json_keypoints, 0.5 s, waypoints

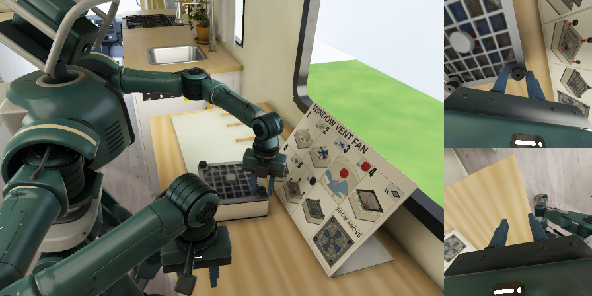R 294 -397 1028, 0 2 -100, -100 2 0, 43. L 506 -98 955, 0 0 -100, 89 -46 0, 35. Base. Camera 281 -722 1543, 14 81 -56, 99 -17 0
{"right": {"points": [294.0, -399.6, 1148.2, 325.3, -397.8, 1028.2, 262.8, -396.7, 1028.2]}, "left": {"points": [505.2, -97.5, 1074.9, 530.1, -110.8, 955.0, 481.0, -85.1, 954.8]}, "base": [0.0, 0.0, 0.000]}

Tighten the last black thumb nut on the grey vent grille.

{"right": {"points": [294.0, -399.7, 1147.9, 325.3, -397.9, 1027.9, 262.7, -396.9, 1027.9]}, "left": {"points": [505.2, -97.6, 1075.0, 526.3, -79.5, 955.0, 484.6, -116.1, 955.0]}, "base": [0.0, 0.8, 0.000]}
